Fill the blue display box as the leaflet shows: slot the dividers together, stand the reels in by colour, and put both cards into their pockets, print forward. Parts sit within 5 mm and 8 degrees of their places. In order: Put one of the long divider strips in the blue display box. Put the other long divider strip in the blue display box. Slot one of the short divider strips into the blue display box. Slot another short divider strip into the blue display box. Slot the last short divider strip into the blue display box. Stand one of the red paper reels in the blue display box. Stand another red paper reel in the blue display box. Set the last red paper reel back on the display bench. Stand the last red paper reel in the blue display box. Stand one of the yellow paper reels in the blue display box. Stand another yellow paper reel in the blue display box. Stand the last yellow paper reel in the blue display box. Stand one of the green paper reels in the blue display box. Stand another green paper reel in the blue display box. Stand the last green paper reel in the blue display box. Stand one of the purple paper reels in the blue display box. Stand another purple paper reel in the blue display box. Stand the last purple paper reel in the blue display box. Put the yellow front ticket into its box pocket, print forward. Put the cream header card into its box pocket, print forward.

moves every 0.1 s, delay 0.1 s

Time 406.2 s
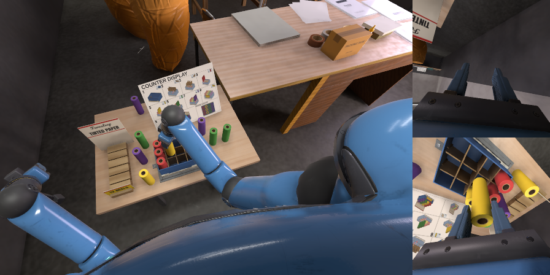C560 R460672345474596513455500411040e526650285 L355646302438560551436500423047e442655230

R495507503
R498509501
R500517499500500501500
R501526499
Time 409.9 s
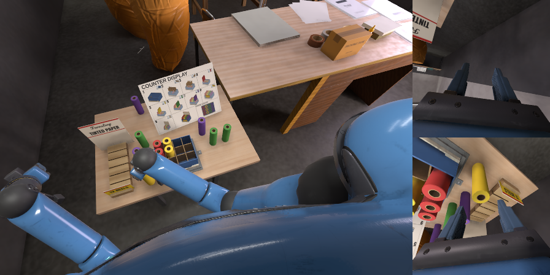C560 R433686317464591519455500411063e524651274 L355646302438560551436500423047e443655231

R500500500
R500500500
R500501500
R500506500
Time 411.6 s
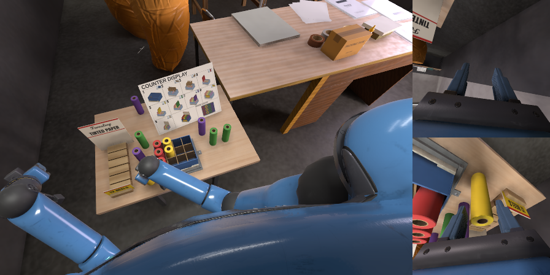C560 R432700317464591518455500411049e526652273 L355646302438560551436500423047e442655230

R500499500500500500460
R500498500500500500490
R500490500500500500490
R501480500500500500490
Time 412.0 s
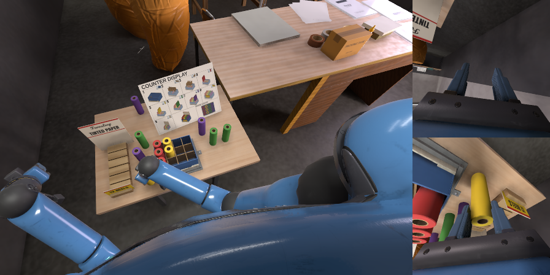C560 R432699317464592518455500411040e526652273 L355646302438560551436500423047e443655230

R503467502499500500500
R508455503496500500500
R518453505491499500500
R528457506488498500500
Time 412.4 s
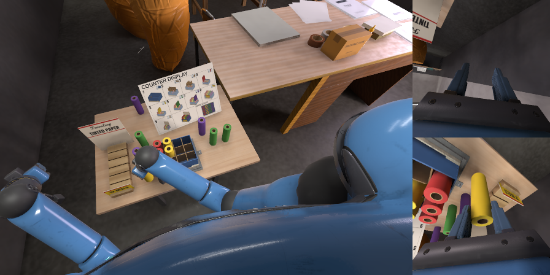C560 R435683318464592514455496411040e525651274 L355646302438560551436500423047e443655230

R537462506490500500500
R543468506495502500500
R547480510500502499500
R546493517503501498500
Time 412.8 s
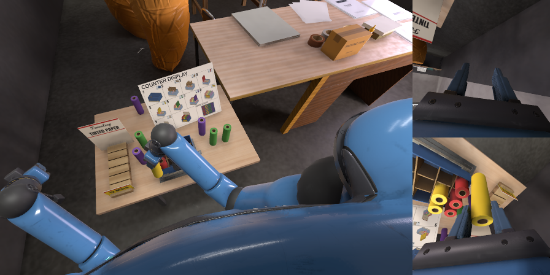C560 R452668321463593504455486412040e528652277 L355646302438560551436500423047e443655230

R536501526508500499500
R523505531513499500500
R509511523510499500500
R498515511505500500500
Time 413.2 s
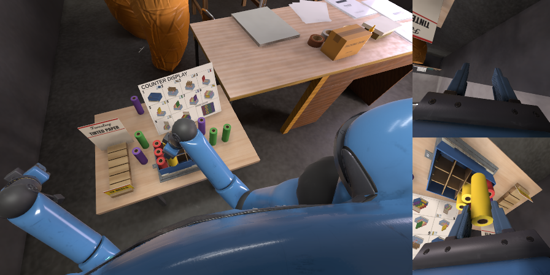C560 R465668332464592516455498410040e536654275 L355646302438560551436500423047e442655230

R496510504
hold
hold
hold
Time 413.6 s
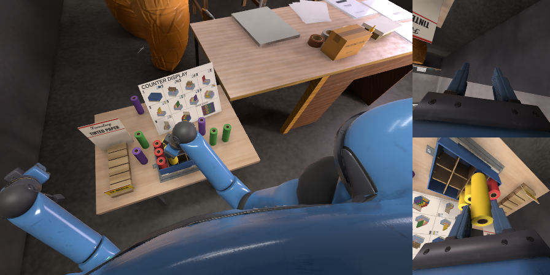C560 R464672334464591518455500411040e537654273 L355646302438560551436500423047e443655230

hold
R500500500
R498502501
R494505503
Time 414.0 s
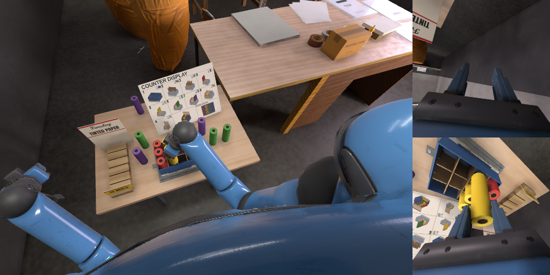C560 R464672334464591518455500411040e537654273 L355646302438560551436500423047e442655230

R493507503500500501500
R496508501
R499513500
R500521500
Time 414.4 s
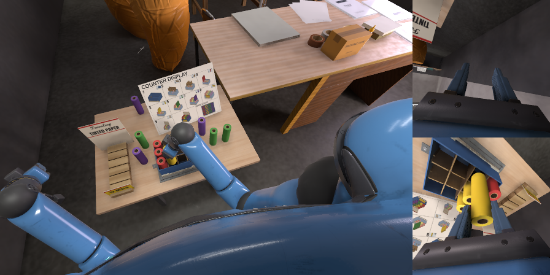C560 R462676335463591518455500411040e537654274 L355646302438560551436500423047e443655230

R501530500
R501538499
R501538499
R501530500
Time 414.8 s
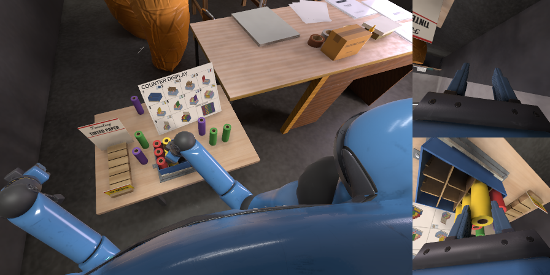C560 R462688335463591518455500411040e540655271 L355646302438560551436500423047e442655230

R500518500
R500507500
hold
hold
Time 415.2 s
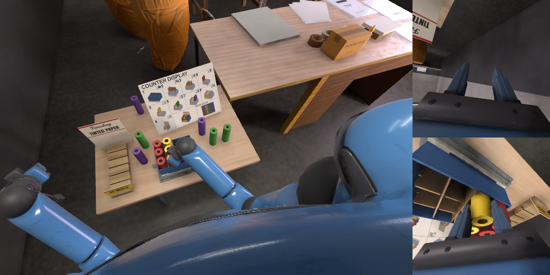C560 R462698335463591518455500411040e541655269 L355646302438560551436500423047e442655230

R500500499500500500510
R500500499500500500507
hold
hold
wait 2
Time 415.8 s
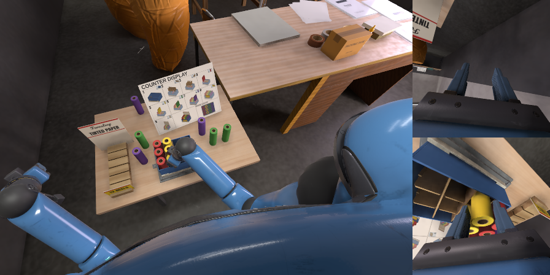C560 R462698335463591518455500411047e541655269 L355646302438560551436500423047e442655230

R500495500
R500487501
R500482501
R500481500
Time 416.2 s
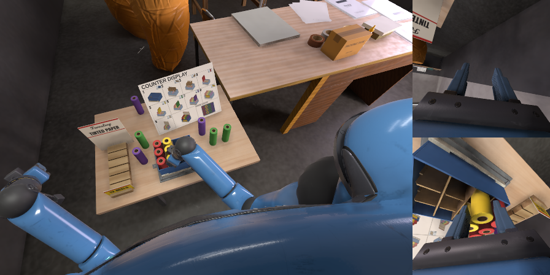C560 R462696335463591518455500411047e541655270 L355646302438560551436500423047e442655230

R500481500
R501483501
R508484507500499499516
R519484516499497498500
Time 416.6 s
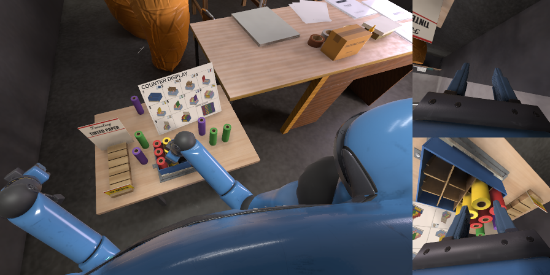C560 R462687335463591518455500411047e540655271 L355646302438560551436500423047e442655230

R529489523499495497500
R535496528499495497500
R538500530499495497500
R538499531500494497500
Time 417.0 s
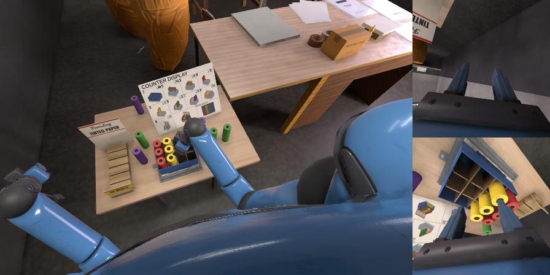C560 R474682344465593515461500408063e539654275 L355646302438560551436500423047e443655230

R538498531500494497500
R539500530499495497500
R539501530499495497500
R540501530500495497500
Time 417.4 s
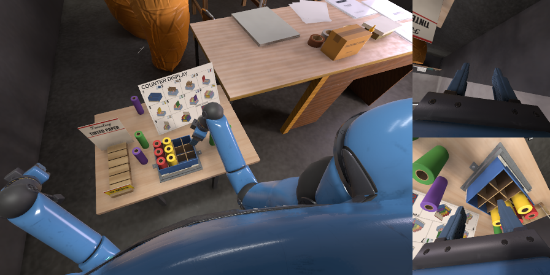C560 R491682358468594511470500405063e540653282 L355646302438560551436500423047e442655230

R539500529500495497500
R537501527499495497500
R528505521499496498500
R515510511500498499500
